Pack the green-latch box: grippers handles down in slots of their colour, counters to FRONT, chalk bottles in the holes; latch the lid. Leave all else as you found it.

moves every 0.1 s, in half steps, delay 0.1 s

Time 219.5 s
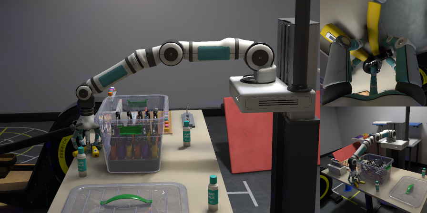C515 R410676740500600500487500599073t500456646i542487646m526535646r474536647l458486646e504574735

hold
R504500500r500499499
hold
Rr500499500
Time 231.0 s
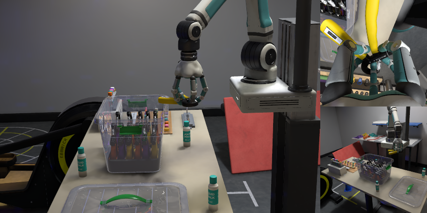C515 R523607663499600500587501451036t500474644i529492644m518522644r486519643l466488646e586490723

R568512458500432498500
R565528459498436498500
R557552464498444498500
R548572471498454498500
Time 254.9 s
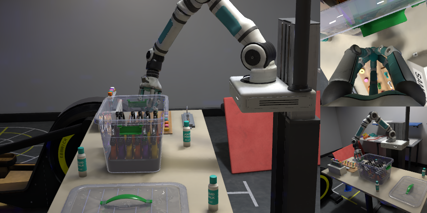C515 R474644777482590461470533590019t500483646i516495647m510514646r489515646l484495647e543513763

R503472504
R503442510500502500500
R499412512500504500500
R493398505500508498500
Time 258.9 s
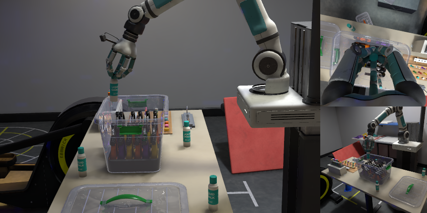C515 R446590714457590495561533572019t500483646i516495647m510514646r489515646l484495647e563495691

hold
R504526500500500498500
R504554500498500496500
R504574500499498494500
R504580502499498494500
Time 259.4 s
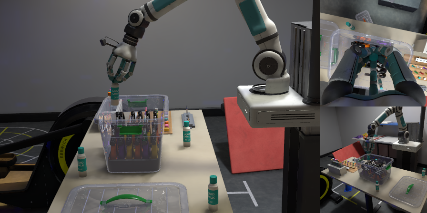C515 R446598714459591494561532572019t500483646i516495647m510514646r489515646l484495647e559497693

R506584503499500494500
R506584503500500496500
R504584500500500498500
R502584500
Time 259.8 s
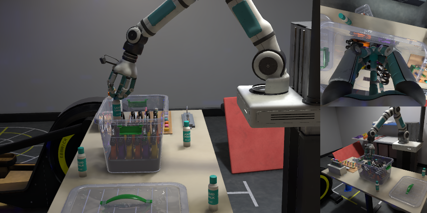C515 R446616714463593493562530573019t500483646i516495647m510514646r489515646l484495647e550502695

R502578500
R504570500
R504556500
R502544502
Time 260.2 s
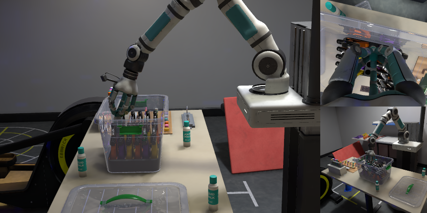C515 R447634714463593493562530572019t500483646i516495647m510514646r489515646l484495647e542507697

R502524502
hold
hold
hold
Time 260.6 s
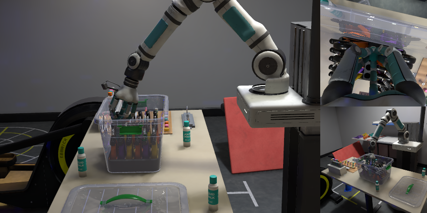C515 R447638714463593493562530572019t500483646i516495647m510514646r489515646l484495647e540509698

R500504498
R500512496
R502518498
R502520500
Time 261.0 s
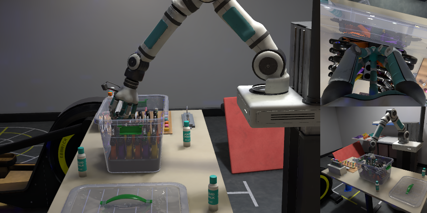C515 R446640714463593493562530573019t500483646i516495647m510514646r489515646l484495647e539510698

R502520500
R502518500
R502510500
hold
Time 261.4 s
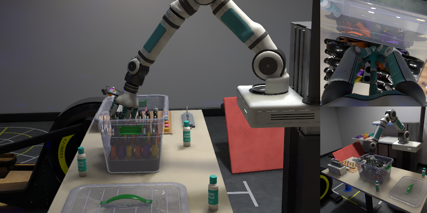C515 R446644714463593493562530573019t500483646i516495647m510514646r489515646l484495647e537512699

R502498500
Ri486503492m492488492r509488491l517506489
Rt500507497i489502495m494491495r507491494l513505493
Rt500502499i496501498m498497498r502497498l504502498
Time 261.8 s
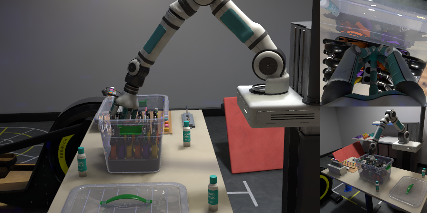C515 R446644714463593493562530573019t500483646i516495647m510514646r489515646l484495647e537512699

Rt500499500i500501500m500501500r499500500l499500500
Ri500500499r499500500
Rt500499500i500500499r499500500l500499500
Ri501499500m500500499r500501500l500499500
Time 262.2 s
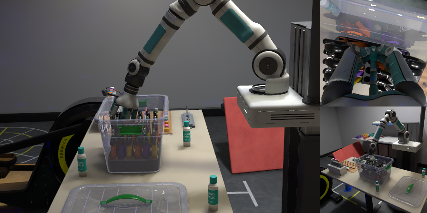C515 R446644714463593493562530573023t500481647i518495647m511515647r488516647l482494647e537512699

Rt500497500i503499500m502502500r498502500l498499500
Rt500494500i507497500m504505500r497505500l493498499
Rt500495500i505498500
Rr499502500l496499500
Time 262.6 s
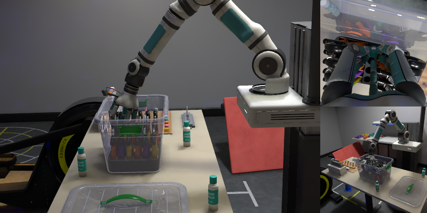C515 R446644714463593493562530573032t500476647i523493647m514519646r485520646l478493647e537512699

Rm501501500
hold
hold
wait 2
R506472501t500497500i502499500m501502500r499502500l498499500
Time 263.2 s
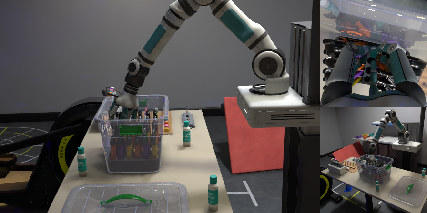C515 R446644714463593493562530573033t500475647i524492647m514520647r485520646l476492647e537512699

R510444501
R510420503t500498500
R506410501500498500500
R499396494504492498500
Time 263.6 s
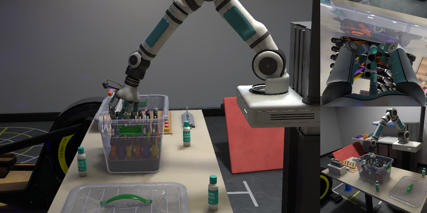C515 R448629714463593493561530573038t500473647i525492647m515522647r484522646l474491647e545505697

R490394483510482497500
R478428467521460494500
R468470452529442489500
R460496445534434488500
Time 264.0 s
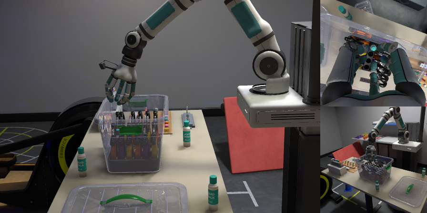C515 R445614709466594496545520587038t500473647i526492647m515522647r484522646l474491647e549502692

R461500443532430488500
R462498443530430485500
R462496445528430485500
R462498445526430483500
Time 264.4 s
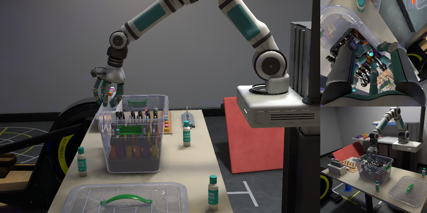C515 R436614697476597505497494600038t500473647i526492647m515522647r484522646l474491647e540507686

R462498445524430481500
R462498443522430481500
R462498443520430480500
R462498445519430478500
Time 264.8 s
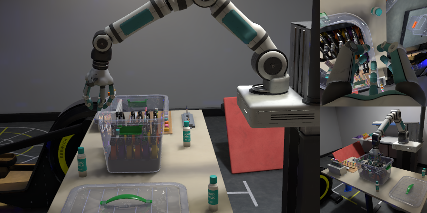C515 R428614685486598513446482582038t500473647i526492647m515522647r484522646l474491647e530516679

R462498445517430476500
R462500445515430474500
R462506447513430473500
R467534454511438475500
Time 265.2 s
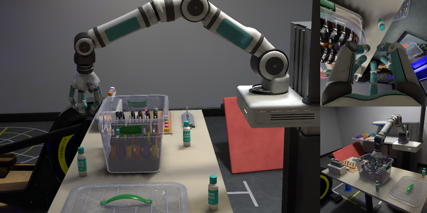C515 R420614673496598520410488541038t500473647i526492647m515522647r484522646l474491647e519531672

R474564461509450479500
R485572476503468488500
R495558493
R502530502500498500500
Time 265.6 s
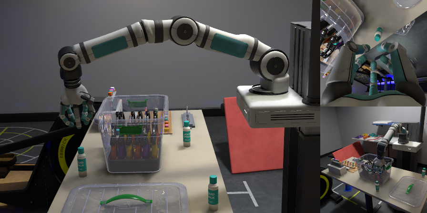C515 R415627665502597525401499511038t500473647i526492647m515522647r484522646l474491647e512545668

hold
hold
hold
hold
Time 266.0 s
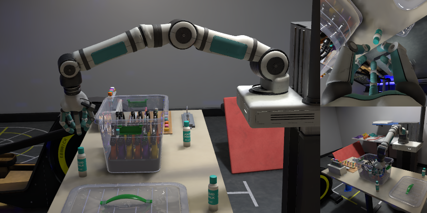C515 R415630666502597525401499511038t500473647i526492647m515522647r484522646l474491647e512546668

hold
hold
R503496504
hold
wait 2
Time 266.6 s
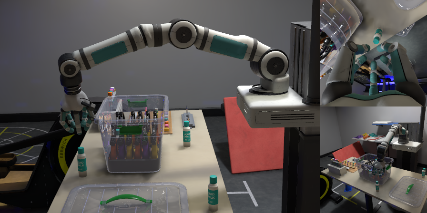C515 R415629666502597525401499511038t500473647i526492647m515522647r484522646l474491647e512546668

R501530506
R503560512
R502580514
R501580512498500502500
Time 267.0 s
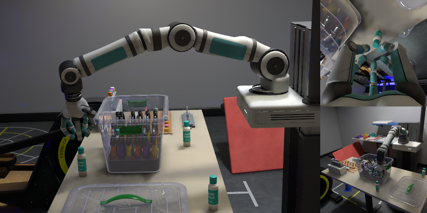C515 R415640667502597525401499511038t500473647i526492647m515522647r484522646l474491647e510551668

R501570508
R502550504
R502526502
hold
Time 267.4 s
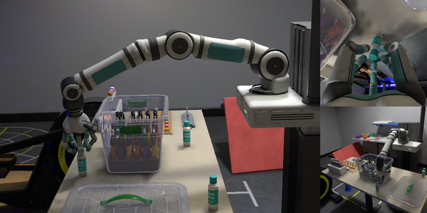C515 R414652668501597524401499511038t500473647i526492647m515522647r484522646l474491647e509556669

hold
hold
Rt500504500i496501500m498497500r502497500l504502500
Rt500505500i495502500m497496500r503496500l506502500
Rt500505500i494502500m497496500
